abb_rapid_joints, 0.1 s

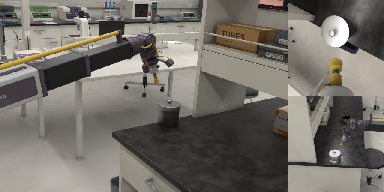R joints -55 100 151 177 0 -76 65, 547 722 1000, 23 33 -91, -13 -92 -37, 40. Torso joints 541. Camera 761 -694 1403, -18 93 -31, 98 20 5
MoveAbsJ [-55.5,99.6,151.4,177.4,-0.1,-75.5,65.5], vmax, fine, tool0;
g_MoveTo 40.0;
Set_torso [541.4];

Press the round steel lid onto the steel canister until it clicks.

MoveAbsJ [-55.5,99.6,148.3,174.2,0.2,-74.4,65.5], vmax, fine, tool0;
